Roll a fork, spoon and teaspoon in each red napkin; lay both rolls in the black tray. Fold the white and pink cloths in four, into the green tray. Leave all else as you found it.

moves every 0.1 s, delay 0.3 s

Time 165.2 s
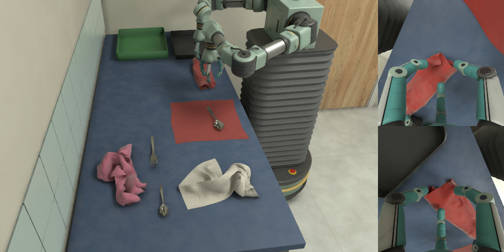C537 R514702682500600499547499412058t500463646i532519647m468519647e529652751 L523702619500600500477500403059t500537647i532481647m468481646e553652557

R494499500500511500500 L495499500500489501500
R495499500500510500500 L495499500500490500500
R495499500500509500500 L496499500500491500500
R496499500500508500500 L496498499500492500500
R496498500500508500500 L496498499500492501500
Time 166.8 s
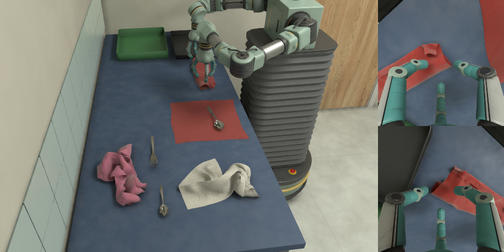C537 R508702682500600499513499401058t500463646i532519647m468519647e528653749 L517702619500600500513500401059t500537647i532481647m468481646e552654559

R499519498 L499519501
R499517499500501501500 L499517501
R500513499 L500513500
R501507500 L501507500
R501502500 L501502500
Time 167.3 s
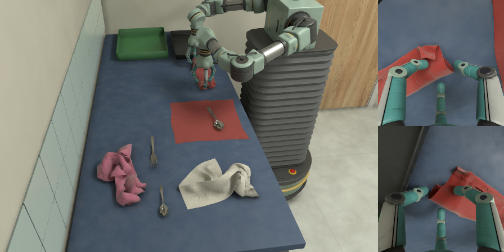C537 R507710681500600500513500401058t500463646i532519647m468519647e529658748 L516710619500600500513500401059t500537647i532481647m468481646e553660560

R501500500
hold
hold
Ri500499500
Rt500504500i497497500m504498500 Lt500496500i496503499m503502500
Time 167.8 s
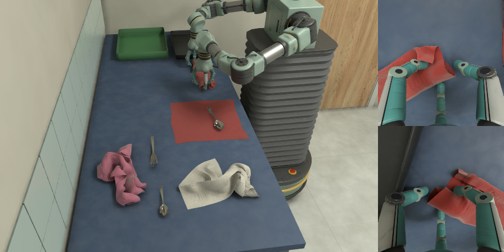C537 R506714681499600500512500401058t500463646i532519646m468519647e530661748 L516714619500600500513500401058t500537647i532481647m468481646e554662560

Rt500505500i496497500m504497500 Lt500495500i495503499m504502500
Rt500505500i496498500m505497500 L501499501t500495500i495503500m504502500
Rt500505500i496498500m505497500 Lt500495500i496502500m504502500
Rt500504500i496498500m505497500 Lt500495500i496502500m504502500
Rt500504500i496498500m505497500 Lt500495500i496502500m503502500
Rt500504500i496498500m505497500 Lt500495500i496502500m503502500
Rt500504500i496498500m505497500 Lt500495500i496502500m503502500
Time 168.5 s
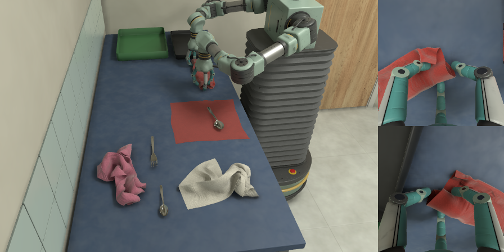C537 R506714681499600500512500401047t500469646i528516646m473515647e530661747 L516714619500600500513500401047t500531646i527484646m472483646e553662560

Rt500504500i496498500m505497500 Lt500495500i496502500m504502500
Rt500504500i496498500m505497500 Lt500495500i496502500m504502500
Rt500504500i496497500m505497500 Lt500495500i496503500m504502500
Rt500504500i496497500m505497500 Lt500495500i496503500m504503500
Rt500504500i496497500m505497500 Lt500495500i496503500m504503500
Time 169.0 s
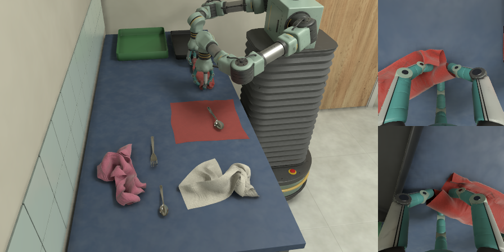C537 R506714681499600500512500401032t500475646i522513646m480511647e530661747 L516714619500600500513500401034t500523646i522487646m477486646e553662560

Rt500504500i496498500m505497499 Lt500495500i496503500m504503500
Rt500504500i496498500m505497499 Lt500495500i495503500m504503500
Rt500504500i496498500m505497500 Lt500495500i495503500m504503500
Rt500504500i496497500 Lt500495500i495503500m505503500
Rt500505500i496497500m504498500 Lt500495500i495503500m505503500
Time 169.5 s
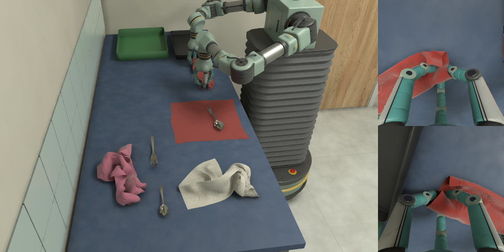C537 R506714681499600500512500401018t500481646i516510647m488507647e530661747 L516714619500600500513500401021t500515647i517490647m482489647e553662560

Rt500505500i496497500m505497500 Lt500495500i494503500m505503500
Rt500505500i495497500m505497500 Lt500494499i494504499m506503499
Rt500505500i495496499m506497499 Lt500494499i493504499m507504499
Rt500506500i494496499m507496499 Lt500493499i498502498m503502498
Rt500507499i498498498m503498498 Lt500491495i488508493m512508493
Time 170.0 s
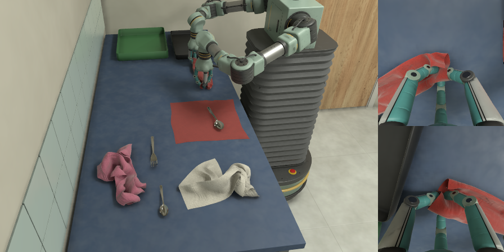C537 R507714681499600499512500401006t500488647i512507647m493504647e530661747 L516714619500600500513500401010t500509647i512493648m486492648e553662560

Rt500510495i488493493m513492492 Lt500478485i471518478m529517479
R501501500t500524485i471483479m530483476 Lt500469475i460525461m539523463
Rt500533475i460477463m541475458 Lt500466472i459526456m541524458
Rt500536471i458476457m543474451 Lm541524459
hold
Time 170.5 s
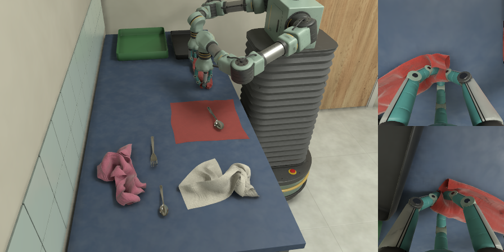C537 R506713681499600499512500401004t500491648i511506648m494505649e530661747 L516714619500600500513500401004t500505647i509493648m489493647e553662560

R501500500t500535472 L501500500
Rm543474452
R501500499
L501500501
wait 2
L500500501
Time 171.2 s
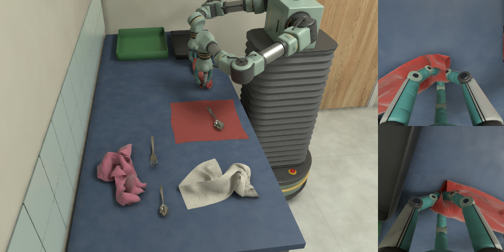C537 R506713680499600499512500401001t500492647i510504647m495505648e529661747 L516714619500600500513500401003t500505647i508493647m489493647e553662560

hold
R501500499
L501500501
L501500502
hold
R501500499
L501500501
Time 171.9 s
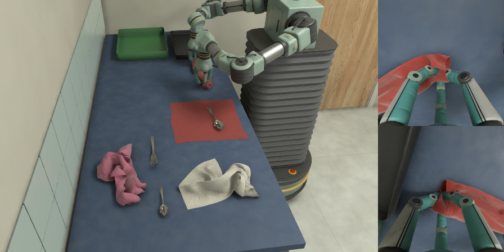C537 R506713680499600500512500401001t500492647i510504647m495505648e529661747 L516714620500600500513500401003t500505647i508493647m489493647e553662561

L501500502
hold
hold
hold
hold
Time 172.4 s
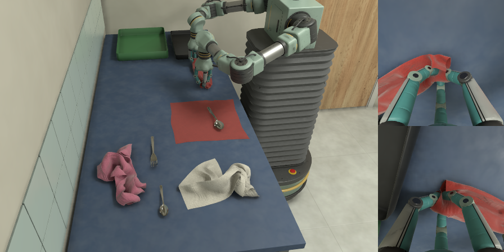C537 R506713680499600500512500401001t500492647i510504647m495505648e529661747 L516714620500600500513500401003t500505647i508493647m489493647e553662561

hold
R501496500 L501496500
R501493500 L500492500
R500488500 L499488499
R500485501 L499485499
R499482501 L499482499
R498480501 L498479499
R497479500 L497478499
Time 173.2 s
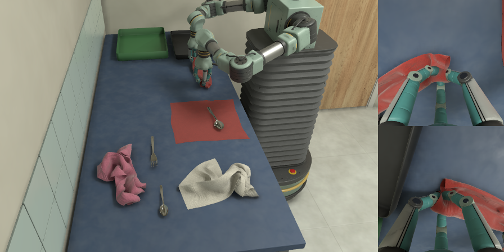C537 R506711680499600500512500401001t500492647i510504647m495505648e529660747 L515711620500600500513500401003t500505647i508493647m490493647e552661561

R496478500 L495478499
R495478500 L494479499
R495479500e497491495 L494480499
R495481499e497493494 L494481499
R496484499e497492494 L494483499
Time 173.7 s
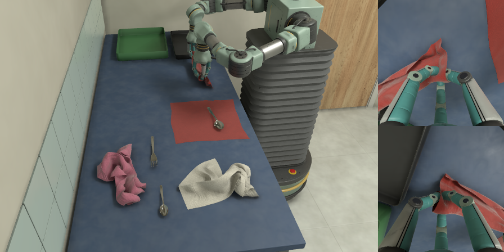C537 R504701680499600500512500401001t500492647i510504647m495505648e527652746 L513701620500600500513500401003t500505646i508493647m490493647e551653561

R497486500 L496486499
R498488500 L497489499
L498492499
hold
R501498500
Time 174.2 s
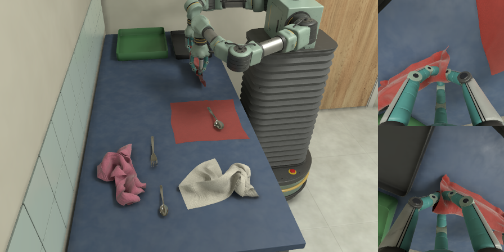C537 R502695680499600500512500401001t500492647i510504647m495505648e527649745 L510695619500600500513500401003t500505646i508493647m490493647e549649562

hold
hold
L502499500
hold
hold
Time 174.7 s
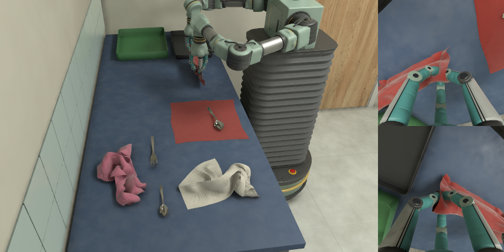C537 R502694680499600500512500401001t500492647i510504647m495505648e526648745 L510694619500600500513500401003t500505646i508493647m490493647e549647562

hold
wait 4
R501493500 L501493500
R501488500 L501487500
R501483500 L501483500
R502483501 L501484500
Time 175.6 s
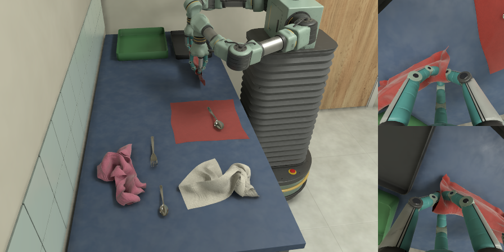C537 R502694680499600500512500401001t500492647i510504647m495505648e526648745 L510694619500600500513500401003t500505646i508493647m490493647e549648562

R502488501 L502489500
hold
L501497500
hold
R501498500
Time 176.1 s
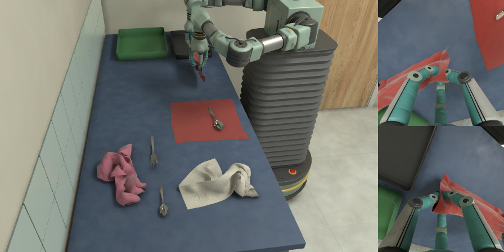C537 R502688680499600500512500401001t500492647i510504647m495505648e526644745 L510688619500600500513500401003t500505646i508493647m490493647e549644562

hold
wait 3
B500500499
B500499498
B501499497
B501499497
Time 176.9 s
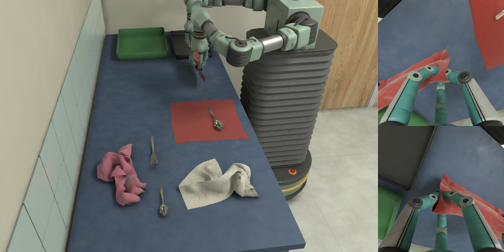C537 R502688680499600500512500401001t500492647i510504647m495505648e526644745 L510688619500600500513500401003t500505646i508493647m490493647e549643562

B501499496
B501499496
B501499495
B501499494
B501498494
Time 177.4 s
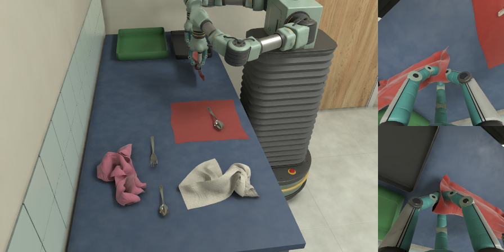C537 R501688682499600500511500401001t500492647i510504647m495505648e527644746 L509688621500600500512500401003t500505646i508493647m490493647e547643564

B501498493
B502498493
B502498492
B502498492
B501498492
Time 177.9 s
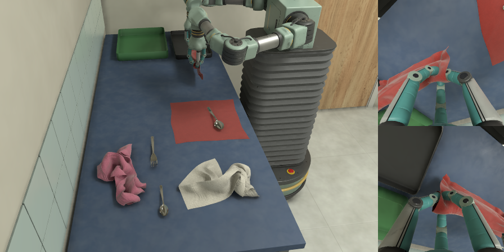C537 R501688686499600500509500400001t500492647i510504647m495505648e528644750 L507688625500600500509500400003t500505646i508493647m490493647e544643567

B501497492
B502497491
B502498491
B502498491
B502498491
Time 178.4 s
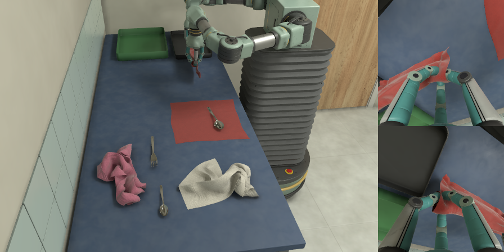C537 R501688691499600500506500400001t500492647i510504647m495505648e529644753 L505688630500600500506500400003t500505646i508493647m490493647e541643570

B502497491
B502497491
B502498492
B501498492
B501498492
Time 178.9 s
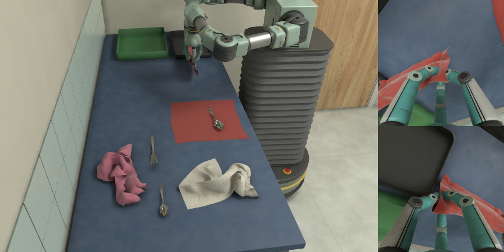C537 R501688696499600500502500400001t500492647i510504647m495505648e531644758 L502688635500600500503500400003t500505646i508493647m490493647e536643574

B502498492
B502498493
B501498493
B501498493
B501498494
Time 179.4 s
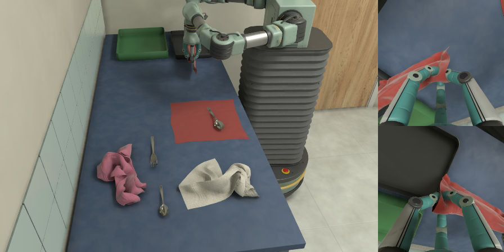C537 R501688701499600500499500400001t500492647i510503647m495505648e533644762 L501688640500600500500500400003t500505646i508493647m490493647e532643578

B501499495
B501499496
B501499496
B501499496
hold
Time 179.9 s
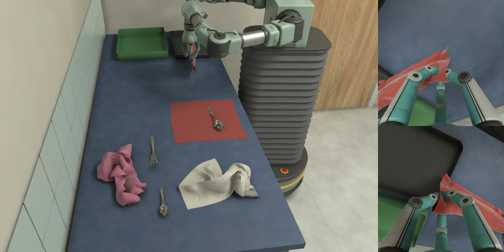C537 R501688705499600500497500400001t500492647i510503647m495505648e535644765 L500688644500600500498500400003t500505646i508493647m490493647e530643581

B501499498
hold
hold
hold
B500500499
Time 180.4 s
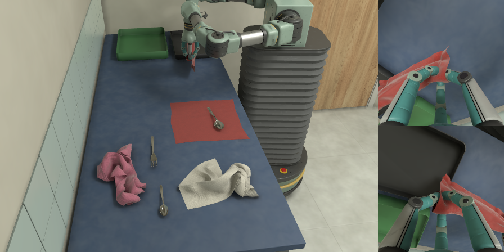C537 R501688707499600500496500400001t500492647i510503647m495505648e535644767 L499688646500600500497500400003t500505646i508493647m490493647e528643583

B500500498
B500500497
B500499497
B501499496
B501499496
B501498495
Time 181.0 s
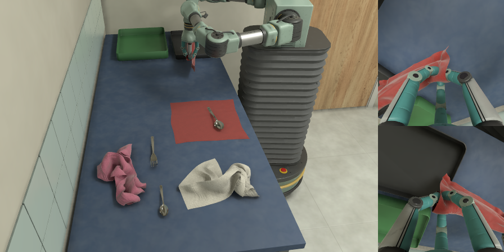C537 R501688707499600500496500400001t500492647i510503647m495505648e536644767 L499688646500600500496500400003t500505646i508493647m490493647e528643584

B501498495
B502498494
B502499493
B501498493
B501498493
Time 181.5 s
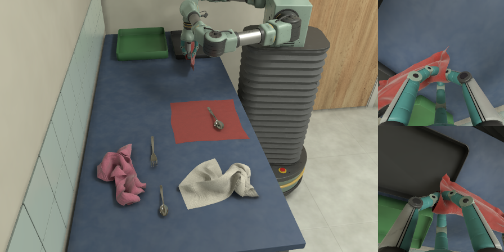C537 R501688710499600500494500400001t500492647i510503647m495505648e537644770 L498688649500600500494500400003t500505646i508493647m490493647e526643586

B502498492
B502498492
B502498492
B502498491
B502497491
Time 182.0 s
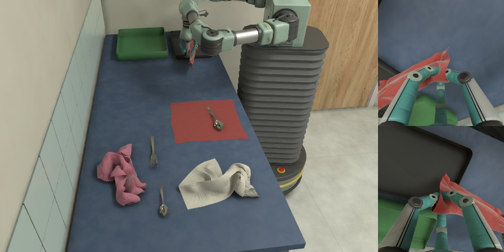C537 R502688715499600500491500400001t500492647i510503647m495505648e539644773 L496688654500600500492500400003t500505646i508493647m490493647e523643590

B501497491
B501498491
B502498491
B502497491
B502497491
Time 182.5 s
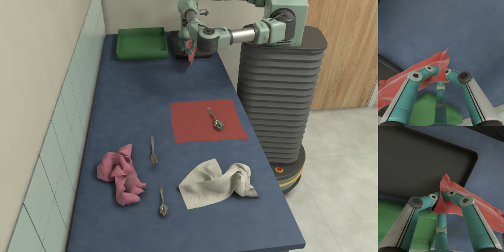C537 R502688720499600500488500401001t500492647i510503647m495505648e541644777 L495688659500600500488500401003t500505646i508493647m490493647e519643595

B502498492
B502498492
B501498492
B501498492
B502498493
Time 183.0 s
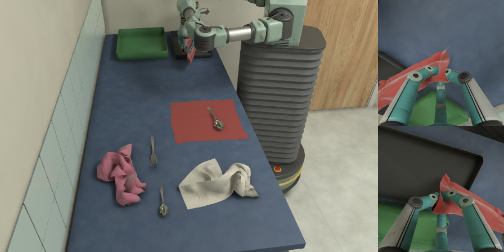C537 R503688726499600500485500401001t500492647i510503647m495505648e544644781 L494688665500600500485500401002t500505646i508493647m490493647e516643600

B502498494
B501498494
B501499494
B501499495
B501499496
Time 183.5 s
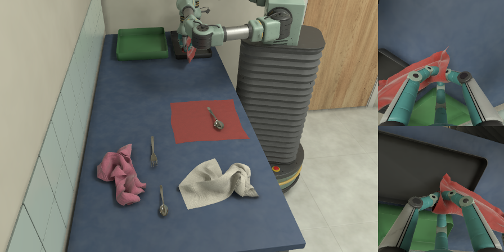C537 R504688730499600500482500402001t500492647i510503647m495505648e546644784 L493688670500600500482500402002t500505646i508493647m490493647e513643604

B501499496
B501499496
hold
B500499498
hold
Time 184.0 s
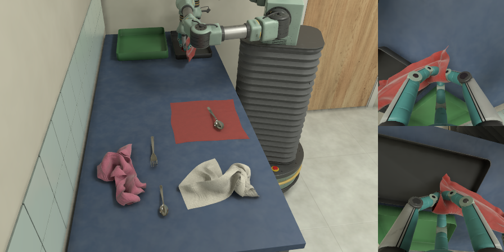C537 R504688733499600500480500402001t500492647i510503647m495505648e548644786 L492688673500600500481500402002t500505646i508493647m490493647e511643606

hold
B500500499
B501499496
B501498494
B501498494
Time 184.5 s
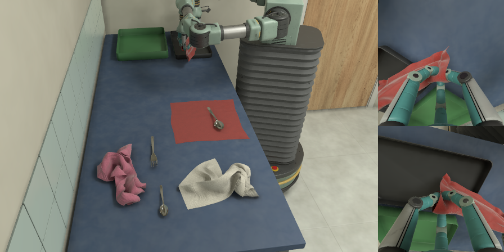C537 R505688734499600500479500402001t500492647i510503647m495505648e549644787 L492688674500600500480500402002t500505646i508493647m490493647e511643608

B501499495
B501499496
hold
hold
hold
